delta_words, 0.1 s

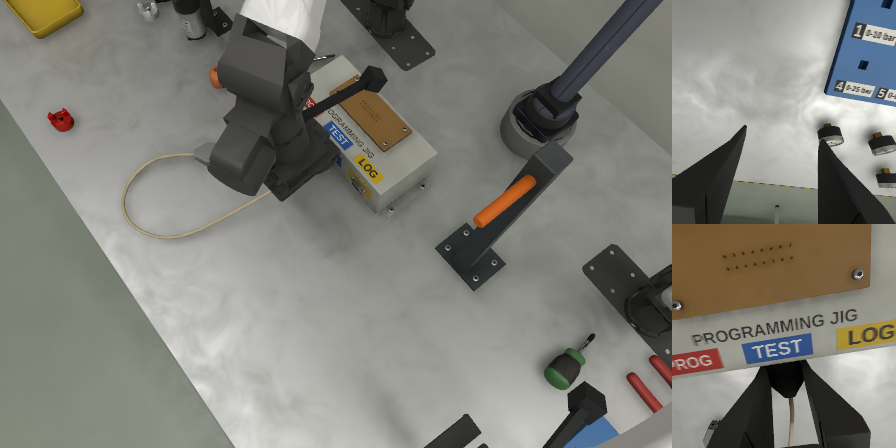R -4 641 353, 11 99 4, 66 -4 -75, 32. L 166 573 -45, 0 100 0, 57 1 -82, 75. Camera 1487, 2 93 36, 100 -3 0

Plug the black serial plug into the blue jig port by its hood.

R right 0 tipnear 1 close 10 L right 0
